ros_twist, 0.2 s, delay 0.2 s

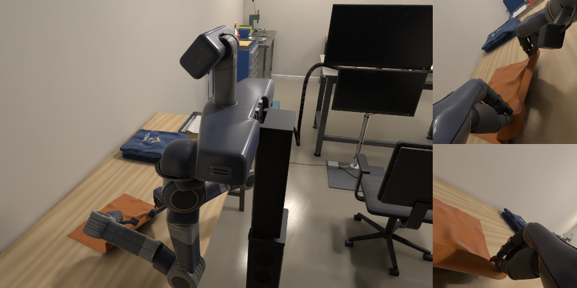R 366 -153 67, 38 -32 -87, 66 -57 50, 0, tips 16 38 126, 21 55 127, 3 50 127, -13 47 121, -28 49 109. L 417 64 95, 6 -16 -98, -38 91 -18, 0, tips 14 -41 125, 21 -55 127, 4 -52 124, -13 -47 122, -28 -49 109. Base. Camera -158 763 927, 24 -84 -48, -96 -27 -1

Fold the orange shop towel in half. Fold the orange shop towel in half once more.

right_twist: {linear: {x: -0.007, y: 0.005, z: -0.008}, angular: {x: 0.00, y: 0.00, z: 0.00}}
right_gripper: {position: 0.000}
right_thumb: {thumb_x: 0.000, thumb_y: 0.000, thumb_z: 0.000}
right_index: {index_x: 0.000, index_y: 0.000, index_z: 0.000}
right_middle: {middle_x: 0.000, middle_y: 0.000, middle_z: 0.000}
right_ring: {ring_x: 0.000, ring_y: 0.000, ring_z: 0.000}
right_little: {little_x: 0.000, little_y: 0.000, little_z: 0.000}
left_twist: {linear: {x: -0.011, y: 0.002, z: -0.013}, angular: {x: -0.01, y: 0.00, z: 0.05}}
left_gripper: {position: 0.000}
left_thumb: {thumb_x: 0.000, thumb_y: 0.000, thumb_z: 0.000}
left_index: {index_x: 0.000, index_y: 0.000, index_z: 0.000}
left_middle: {middle_x: 0.000, middle_y: 0.000, middle_z: 0.000}
left_ring: {ring_x: 0.000, ring_y: 0.000, ring_z: 0.000}
left_little: {little_x: 0.000, little_y: 0.000, little_z: 0.000}
cmd_vel: {linear: {x: 0.000, y: 0.000}, angular: {z: 0.00}}
